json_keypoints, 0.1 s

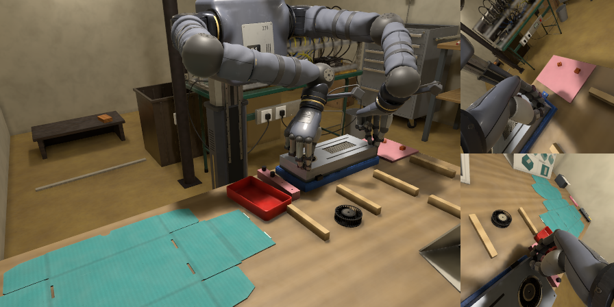R 508 -136 74, 0 0 -100, 45 -89 0, 6, tips 15 34 125, 24 56 126, 7 55 126, -10 40 66, -22 39 59. L 516 120 73, 0 0 -100, 90 -43 0, 7, tips 15 -33 124, 24 -55 125, 6 -54 126, -10 -40 66, -22 -39 59. Base. Camera 1061 -686 468, -78 46 -43, 53 85 -4
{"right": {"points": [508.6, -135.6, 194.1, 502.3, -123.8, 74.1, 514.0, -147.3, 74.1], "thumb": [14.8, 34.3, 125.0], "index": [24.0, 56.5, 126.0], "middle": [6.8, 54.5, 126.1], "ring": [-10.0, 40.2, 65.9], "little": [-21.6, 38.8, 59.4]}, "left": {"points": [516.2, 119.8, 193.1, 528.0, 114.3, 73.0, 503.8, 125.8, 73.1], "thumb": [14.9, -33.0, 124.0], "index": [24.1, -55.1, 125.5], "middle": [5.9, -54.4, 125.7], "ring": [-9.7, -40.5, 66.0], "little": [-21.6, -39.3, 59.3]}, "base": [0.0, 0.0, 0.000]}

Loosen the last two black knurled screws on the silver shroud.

{"right": {"points": [508.7, -135.2, 193.7, 503.7, -126.1, 73.7, 512.6, -144.0, 73.7], "thumb": [15.8, 46.3, 122.0], "index": [23.0, 46.5, 124.0], "middle": [5.8, 51.5, 124.1], "ring": [-10.0, 40.2, 62.9], "little": [-20.6, 38.8, 56.4]}, "left": {"points": [516.5, 119.7, 193.2, 525.3, 115.7, 73.1, 507.2, 124.2, 73.2], "thumb": [15.9, -44.0, 121.0], "index": [22.2, -47.1, 123.5], "middle": [5.9, -51.6, 123.9], "ring": [-9.7, -40.5, 63.0], "little": [-20.6, -39.3, 56.3]}}
